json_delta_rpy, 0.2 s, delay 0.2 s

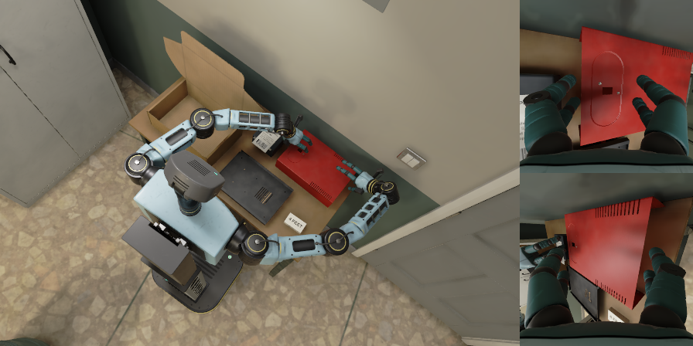R 594 -387 136, 24 68 -70, -2 -71 -70, 112, tips 19 -66 131, 19 66 131, -19 66 131, -19 -66 131. L 612 -134 114, 34 -34 -87, -5 -94 35, 81, tips 19 48 131, 19 -48 131, -19 -48 131, -19 48 131. Base. Camera -156 -278 1486, 37 14 -92, 56 -82 10

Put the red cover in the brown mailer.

{"right": {"position": {"x": 1.0, "y": 1.3, "z": -12.3}}, "left": {"position": {"x": 0.7, "y": 0.4, "z": -11.8}, "rotation": {"roll": -1.0, "pitch": 0.1, "yaw": 0.0}}}
